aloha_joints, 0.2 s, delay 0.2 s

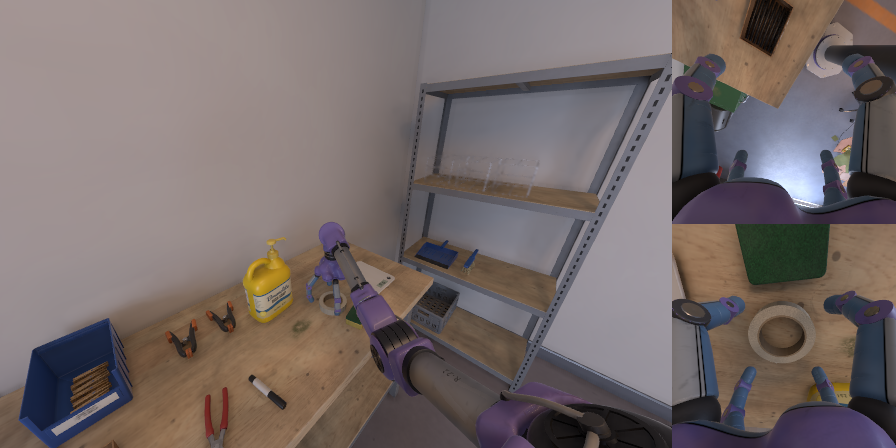R joints 49 14 62 68 -145 -19, 713 -402 53, 0 0 -100, 34 94 0, 147, tips 0 -83 179, 83 0 179, 0 84 179, -83 0 179. L joints 24 136 128 -72 103 -96, 328 364 397, 0 0 -100, 0 -100 0, 195, tips 0 110 179, 110 0 179, 0 -110 179, -110 0 179. Camera 99 -48 666, 79 -47 -39, -52 -86 0
[0.420, 2.367, 2.242, -1.253, 1.791, -1.677, 1.00, 0.000, 0.110, 0.179, 0.110, 0.000, 0.179, 0.000, -0.110, 0.179, -0.110, 0.000, 0.179, 0.854, 0.247, 1.083, 1.185, -2.536, -0.333, 0.75, 0.000, -0.083, 0.179, 0.083, 0.000, 0.179, 0.000, 0.084, 0.179, -0.083, 0.000, 0.179]

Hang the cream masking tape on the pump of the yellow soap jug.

[0.421, 2.367, 2.243, -1.253, 1.791, -1.677, 1.00, 0.000, 0.110, 0.179, 0.110, 0.000, 0.179, 0.000, -0.110, 0.179, -0.110, 0.000, 0.179, 0.836, 0.240, 1.037, 1.083, -2.408, -0.434, 0.60, 0.000, -0.071, 0.179, 0.063, 0.000, 0.179, 0.000, 0.063, 0.179, -0.063, 0.000, 0.179]
